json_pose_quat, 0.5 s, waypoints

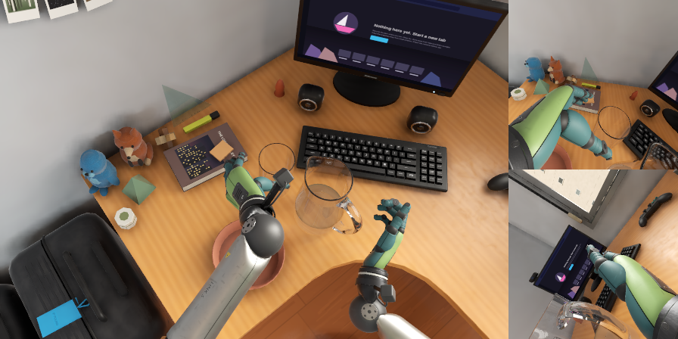R 473 -50 153, 96 23 15, 24 -97 -2, 0, tips 65 95 80, 23 81 105, 5 84 111, -14 79 105, -32 68 91. L 576 166 181, 52 -51 -69, -70 -71 0, 96, tips 15 12 123, 21 -106 124, 4 -106 125, -12 -106 122, -28 -104 102. Camera 177 246 981, 45 -7 -89, -17 -99 -1
{"right": {"position": [0.473, -0.050, 0.153], "rotation": [0.096, -0.648, -0.070, -0.752], "gripper": 0.000, "thumb": [0.065, 0.095, 0.080], "index": [0.023, 0.081, 0.105], "middle": [0.005, 0.084, 0.111], "ring": [-0.014, 0.079, 0.105], "little": [-0.032, 0.068, 0.091]}, "left": {"position": [0.576, 0.166, 0.181], "rotation": [0.151, 0.849, -0.349, 0.366], "gripper": 0.096, "thumb": [0.015, 0.012, 0.123], "index": [0.021, -0.106, 0.124], "middle": [0.004, -0.106, 0.125], "ring": [-0.012, -0.106, 0.122], "little": [-0.028, -0.104, 0.102]}}

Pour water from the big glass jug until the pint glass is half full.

{"right": {"position": [0.473, -0.051, 0.153], "thumb": [0.064, 0.096, 0.079], "index": [0.023, 0.080, 0.105]}, "left": {"position": [0.611, 0.126, 0.128], "rotation": [0.152, 0.848, -0.353, 0.365], "ring": [-0.013, -0.107, 0.122]}}
